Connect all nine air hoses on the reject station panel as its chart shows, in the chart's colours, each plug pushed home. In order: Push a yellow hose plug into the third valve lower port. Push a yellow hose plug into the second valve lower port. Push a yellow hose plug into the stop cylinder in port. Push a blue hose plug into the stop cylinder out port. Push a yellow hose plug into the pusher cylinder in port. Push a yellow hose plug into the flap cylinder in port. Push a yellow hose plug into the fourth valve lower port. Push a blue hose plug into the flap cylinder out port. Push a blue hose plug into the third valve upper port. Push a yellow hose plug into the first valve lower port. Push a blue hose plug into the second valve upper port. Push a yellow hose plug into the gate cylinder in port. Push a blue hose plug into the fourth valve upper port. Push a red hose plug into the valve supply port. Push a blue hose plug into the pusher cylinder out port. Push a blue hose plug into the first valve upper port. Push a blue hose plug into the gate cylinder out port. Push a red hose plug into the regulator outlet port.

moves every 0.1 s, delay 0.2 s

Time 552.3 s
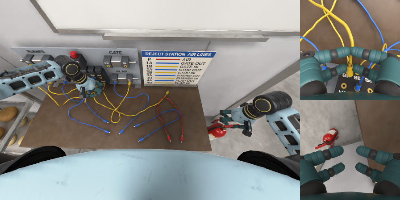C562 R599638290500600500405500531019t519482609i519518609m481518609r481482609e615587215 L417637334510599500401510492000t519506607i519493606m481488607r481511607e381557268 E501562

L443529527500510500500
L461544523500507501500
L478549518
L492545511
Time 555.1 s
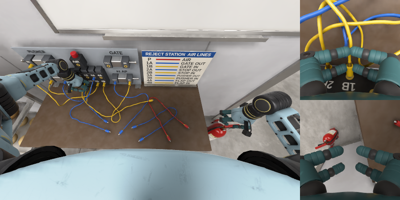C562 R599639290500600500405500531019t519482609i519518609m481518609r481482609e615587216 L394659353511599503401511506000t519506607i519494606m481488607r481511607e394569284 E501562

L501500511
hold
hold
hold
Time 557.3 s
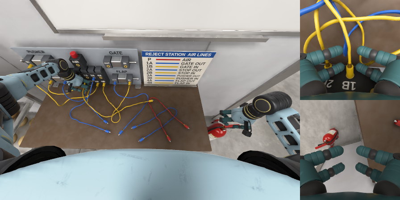C562 R599639290500600500405500531019t519482609i519518609m481518609r481482609e615587214 L394659353511599503401511506020t519518609i519482609m481482609r481519609e393569283 E501562

L499477494e488485491
L498460490e481476486
L498449484500501500500
L500446471500505500500
L504452457499511500500
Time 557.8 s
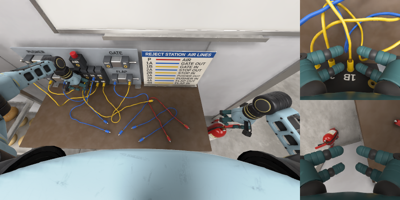C562 R599639289500600500405500531019t519482609i519518609m481518609r481482609e615587214 L394650351511599503401510506020t519518609i519482609m481482609r481519609e387562278 E501562

L509474443499524501500
L513497436499536502500
L518516438499545503500
L523524446499549503500
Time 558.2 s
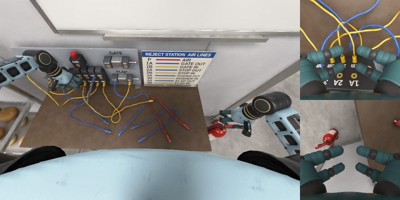C562 R599639290500600500405500531019t519482609i519518609m481518609r481482609e615587215 L395637336509600502403509523020t519518609i519482609m481482609r481519609e378556262 E501562

L532523457499551502500
L541519466500551502500
L548513473500550502500
L553511478501549502500
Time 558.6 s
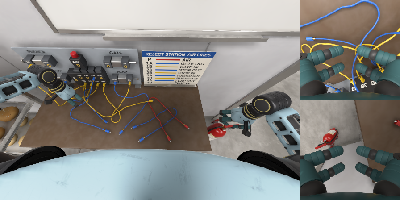C562 R599639290500600500405500531019t519482609i519518609m481518609r481482609e615587215 L406645317505600497437505577020t519518609i519482609m481482609r481519609e376556255 E501562

L555513478502549502500e506507519
L555519477502548501500e508509523
L549527474502544500500e510513523
L541533473502537500500e510515521
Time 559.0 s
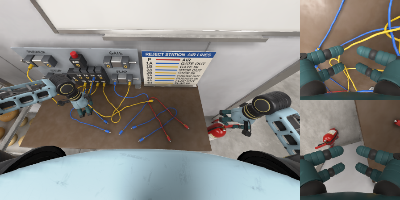C562 R599639290500600500405500531019t519482609i519518609m481518609r481482609e615587215 L424649310500600498491502600020t519518609i519482609m481482609r481519609e378559261 E501562

L529532475502525499500
L519525480501514499500
L509515488
hold
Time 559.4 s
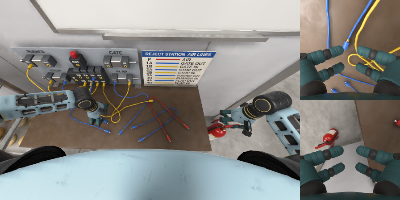C562 R599638290500600500405500531019t519482609i519518609m481518609r481482609e615587215 L436660302500600500526500596020t519518609i519482609m481482609r481519609e381564267 E501562

L501502498
hold
hold
L492502501501498500500
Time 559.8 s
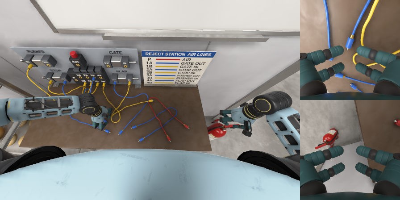C562 R599638290500600500405500531019t519482609i519518609m481518609r481482609e615587215 L437662300500600499528501596020t519518609i519482609m481482609r481519609e382565268 E501562

L485505503501495500500
L478509504501492500500
L476513505500490500500
L482516503
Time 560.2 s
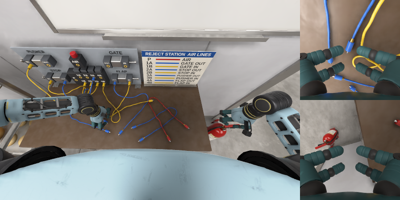C562 R599638290500600500405500531019t519482609i519518609m481518609r481482609e615587215 L433663301500600500523500597020t519518609i519482609m481482609r481519609e381564266 E501562

L489516502500497500500
L496512502501507500500
L499507502501516500500
L501504502500522500500
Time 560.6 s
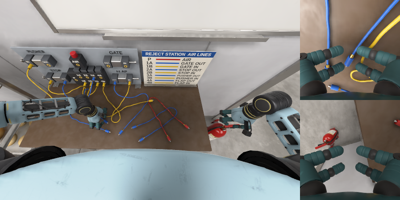C562 R599638290500600500405500531019t519482609i519518609m481518609r481482609e615587215 L428669303500600500519500598020t519518609i519482609m481482609r481519609e381565266 E501562

L501504502500524500500
L502506503500523500500
L501508503501521500500
L502508502501514500500
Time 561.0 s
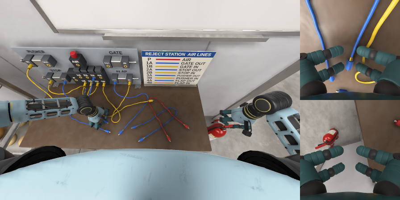C562 R599638290500600500405500531019t519482609i519518609m481518609r481482609e615587215 L428671304500600500544500590020t519518609i519482609m481482609r481519609e382566268 E501562

L500508500500507500500
L500507499500502500500
L500505498
L500505499
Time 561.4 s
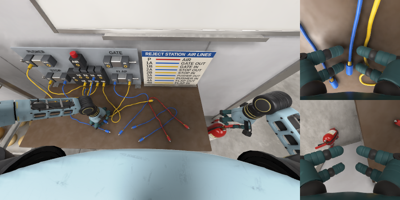C562 R599638290500600500405500531019t519482609i519518609m481518609r481482609e615587215 L429673305500600500555500583019t519518609i519482609m481482609r481518609e383567269 E501562

Lt500495500i500505500m500505500r500495500
hold
Lm500504501
Lt500496501i500504501m500504501r500496501
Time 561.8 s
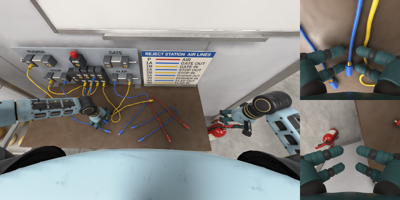C562 R599639290500600500405500531019t519482609i519518609m481518609r481482609e615587215 L429673305500600501556499583012t519514608i519486608m481485608r481515608e383568270 E501562

Lt500496501i500504501m500498501r500501501
Lt500496501i500504501m500498501
Lt500496501i500504501
Lt500496501i500504501
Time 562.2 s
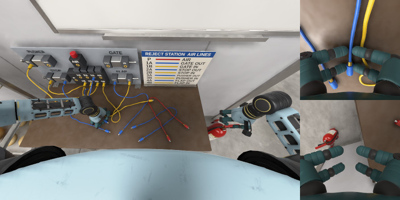C562 R599639290500600500405500531019t519482609i519518609m481518609r481482609e615587215 L429673305500600501556499583002t519509608i519491608m481486608r481514608e383568270 E501562

Lt500500501i500500501
Lt500496497i500507495m500508496r500492496
Lt500491493i500514489m500515490r500485490
Lt500488490i500518484m500518485r500481485
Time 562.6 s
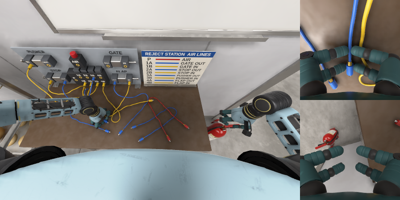C562 R599639290500600500405500531019t519482609i519518609m481518609r481482609e615587215 L429673305500600501556499583001t519509608i519491608m481487608r481513608e383568270 E501562

Lm500517486r500483486
hold
Li500516486m500516487
hold
hold
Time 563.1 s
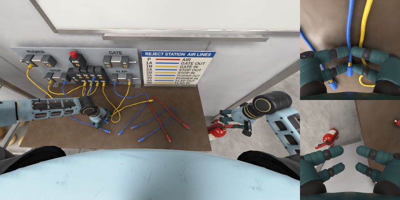C562 R599639290500600500405500531019t519482609i519518609m481518609r481482609e615587215 L429674305500600501556499583000t519508607i519493607m481488607r481511607e383568270 E501562

L498493497
L498482498
L496465503
L494454508500498500500
L490452514499488500500
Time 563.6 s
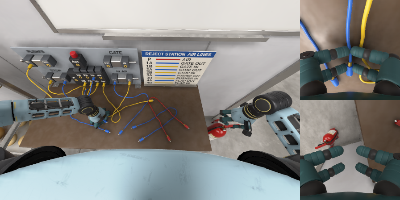C562 R599638290500600500405500531019t519482609i519518609m481518609r481482609e615587215 L428666305500600501555499583000t519508607i519492607m481488607r481511607e382565267 E501562

L487458518499476500500
L485465522498464500500
L485471523498457500500e499489501
L485475523498454500500
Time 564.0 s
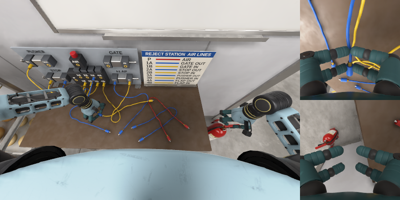C562 R599638290500600500405500531019t519482609i519518609m481518609r481482609e615587215 L424653311500600500535500594000t519508607i519493607m481488607r481511607e379560263 E501562

L485478522498453500500
L485480521499453499500
L486482519499453499500
L487482519499453499500
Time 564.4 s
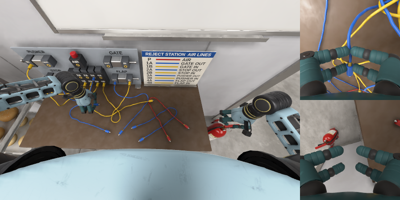C562 R599639290500600500405500531019t519482609i519518609m481518609r481482609e615587215 L419645319502600498473502596000t519508607i519493607m481488607r481511607e379557263 E501562

L487482520499452499500
L486482521499452499500
L486481521499453499500
L485481522500453498500
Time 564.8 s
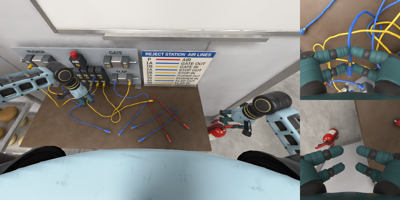C562 R599639290500600500405500531019t519482609i519518609m481518609r481482609e615587215 L414639327505600498425505566000t519508607i519493607m481488607r481511607e379557264 E501562

L484481524500454498500
L482484528500456498500e504496511
L482490532500461499500
L484507533500473500500
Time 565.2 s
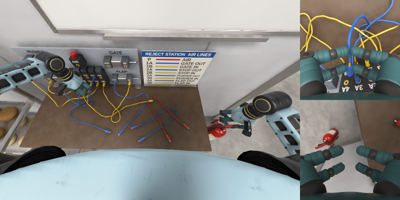C562 R599639290500600500405500531019t519482609i519518609m481518609r481482609e615587215 L409633334507600501403507524000t519507607i519493607m481488607r481511607e380556265 E501562

L488524530501486500500
L493532522
L497529513
L499518505
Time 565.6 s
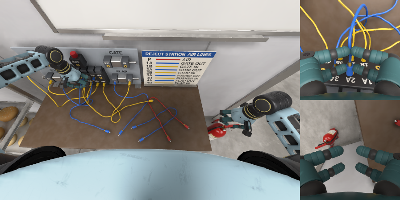C562 R599638290500600500405500531019t519482609i519518609m481518609r481482609e615587214 L404640346508600502400508499000t519507607i519493607m481488607r481511607e384558273 E501562

hold
hold
hold
hold
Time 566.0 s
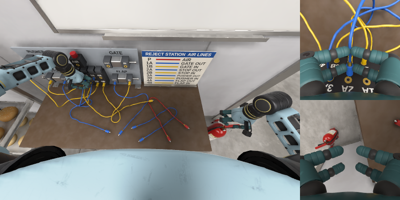C562 R599638290500600500405500531019t519482609i519518609m481518609r481482609e615587214 L404643347507600503400507500000t519507607i519493607m481488607r481511607e385560276 E501562

L502500504500501500500
L502500508499503500500
L502500510
L501500508
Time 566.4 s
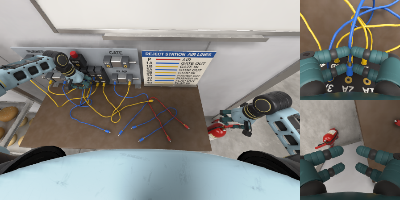C562 R599638290500600500405500531019t519482609i519518609m481518609r481482609e615587215 L405643349508600502400508501000t519507607i519493607m481488607r481511607e386560277 E501562

L501500507
L500500506
L500500506
L501499507
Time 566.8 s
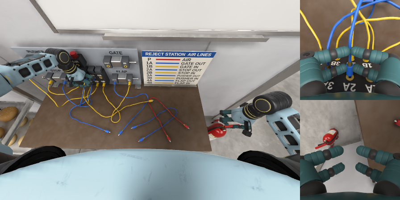C562 R599638290500600500405500531019t519482609i519518609m481518609r481482609e615587215 L405644351507600502400507502000t519507607i519493607m481488607r481511607e388561280 E501562

L501499508
L501499509
L500500510
L501500511
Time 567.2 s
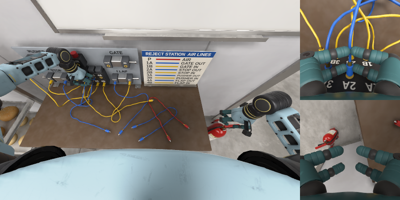C562 R599638290500600500405500531019t519482609i519518609m481518609r481482609e615587216 L405644353507600502400507502000t519507607i519493607m481488607r481511607e390562282 E501562

L501500511
hold
hold
hold
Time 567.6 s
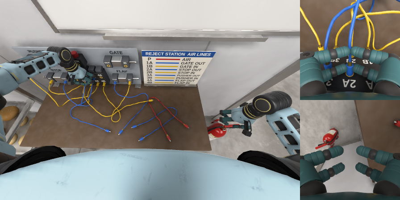C562 R599638290500600500405500531019t519482609i519518609m481518609r481482609e615587216 L405644355507600502400507502000t519507607i519493607m481488607r481511607e391562284 E501562

hold
L501500504
L501500501
L501500499
L501500498
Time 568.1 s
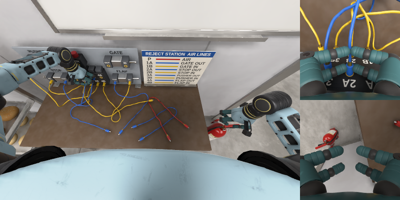C562 R599638290500600500405500531019t519482609i519518609m481518609r481482609e615587216 L405644355507600503400507502000t519507607i519493607m481488607r481511607e390562283 E501562

L501499498
Lr500484487
Lt500494494i500511491m500512491r500489491
Lt500503499i500499498m500502498r500498498
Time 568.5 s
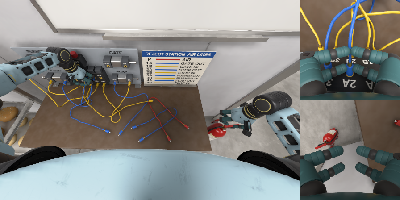C562 R599638290500600500405500531019t519482609i519518609m481518609r481482609e615587215 L405643353507600502400507502000t519507607i519493607m481488607r481511607e390561281 E501562

Lt500510502i500490502m500495502r500506502
Lt500510502i500488502m500493502r500507502
Lt500509502i500489502m500493502r500506502
Lt500503501i500495501m500496501
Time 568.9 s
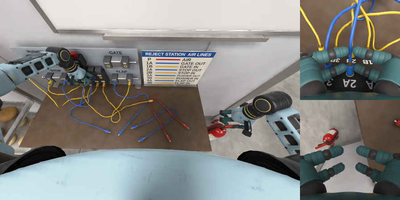C562 R599638290500600500405500531019t519482609i519518609m481518609r481482609e615587214 L405643353507600502400507502013t519515608i519486608m481485608r481515608e389561281 E501562

Lm500499500r500501500
Lt500499500i500501500
hold
L500500499
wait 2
L499490495
L500481491e492489492
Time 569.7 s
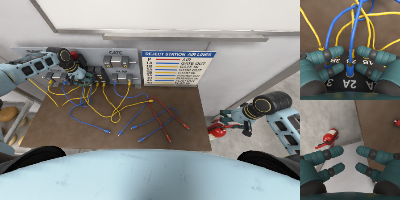C562 R599638290500600500405500531019t519482609i519518609m481518609r481482609e615587214 L405643353507600502400507502020t519518609i519482609m481481609r481518609e390561281 E501562

L505470481
L515468471500501500500
L532477462499505500500
L549490459499511501500
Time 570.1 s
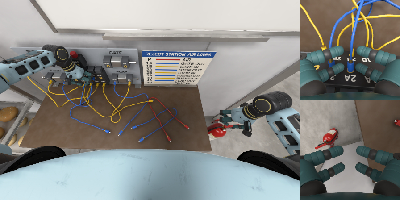C562 R599639289500600500405500531019t519482609i519518609m481518609r481482609e615587214 L407636348507600502400507502020t519518609i519482609m481481609r481518609e385557275 E501562

L563503466499518501500
L571510477499524501500e511503518
L575513490499528501500e522506533
L576514498499531501500e531506542
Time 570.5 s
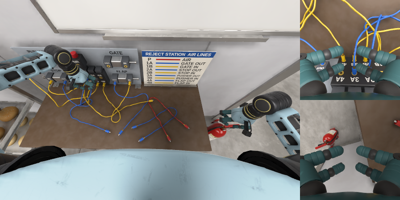C562 R599639290500600500405500531019t519482609i519518609m481518609r481482609e615587215 L422634337506600501401505516020t519518609i519482609m481481609r481518609e384557274 E501562

L576514501500533501500
L575514502500535501500
L575514503501536501500
L576514503501536501500
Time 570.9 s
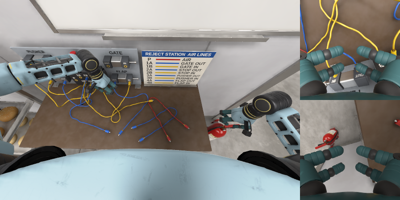C562 R599638290500600500405500531019t519482609i519518609m481518609r481482609e615587214 L448639336503600499414504551020t519518609i519482609m481481609r481518609e396559288 E501562

L576515503501535501500
L575516503502534500500e562513528
L573521502502531500500e565514522
L569527501502528500500e567517515
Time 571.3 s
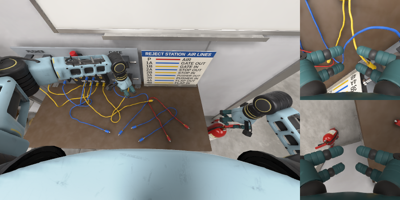C562 R599638289500600500405500531019t519482609i519518609m481518609r481482609e615587214 L474644337501600498443502582020t519518609i519482609m481481609r481518609e416564301 E501562

L560532499502523500500
L549535497502518500500
L535531496502512499500
L523525496
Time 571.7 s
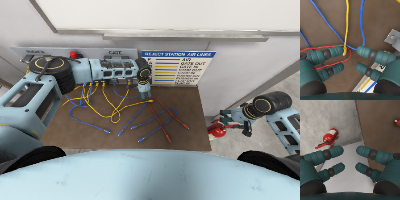C562 R599639289500600500405500531019t519482609i519518609m481518609r481482609e615587214 L497654338499600498472501596020t519518609i519482609m481481609r481518609e437571304 E501562

L511514497
L504507498
hold
hold
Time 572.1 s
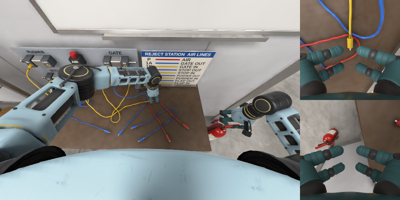C562 R599639289500600500405500531019t519482609i519518609m481518609r481482609e615587214 L506662337500600499480500598020t519518609i519482609m481481609r481518609e445575303 E501562

hold
L490503498499500503500
L481507496499500506500
L474514495498499509500
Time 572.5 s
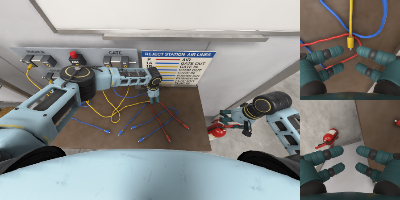C562 R599639289500600500405500531019t519482609i519518609m481518609r481482609e615587214 L505662337499600500480500598020t519518609i519482609m481481609r481518609e445575303 E501562

L475519495498499510500
L482522496498499508500
L490521497
L496514495
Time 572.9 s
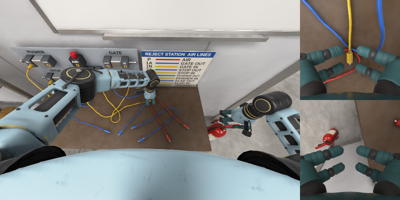C562 R599639289500600500405500531019t519482609i519518609m481518609r481482609e615587214 L497669336488599497479501598020t519518609i519482609m481481609r481518609e446578302 E501562

L500506494
L500501492
L500501491
L501500491r500499501
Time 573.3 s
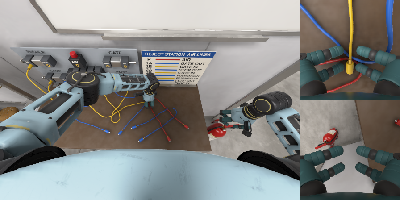C562 R599639289500600500405500531019t519482609i519518609m481518609r481482609e615587214 L497672334487599497479500598020t519518609i519482609m481481609r481519608e446580301 E501562

L501500492
L501501494
L500503496
L499506497
